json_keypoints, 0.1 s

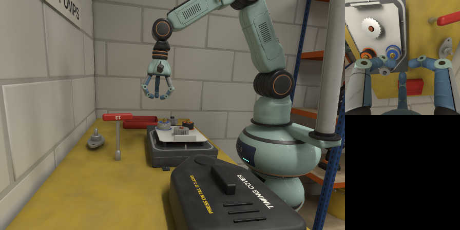R 472 -17 1064, 4 -1 -100, 83 -55 3, 28, tips 0 -22 133, 19 11 132, -19 11 133. Base. Camera 555 743 1161, -19 -96 -21, -98 18 5
{"arm": {"points": [468.1, -16.1, 1184.1, 452.3, -3.7, 1063.3, 492.4, -30.4, 1065.0], "thumb": [0.0, -22.0, 133.0], "index": [18.9, 11.1, 132.1], "middle": [-19.2, 11.3, 132.9]}, "base": [0.0, 0.0, 0.000]}

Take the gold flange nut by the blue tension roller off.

{"arm": {"points": [451.9, -27.0, 1181.0, 440.0, -9.4, 1060.5, 470.6, -46.8, 1061.7], "index": [19.0, 11.2, 132.1], "middle": [-18.6, 10.9, 132.5]}}
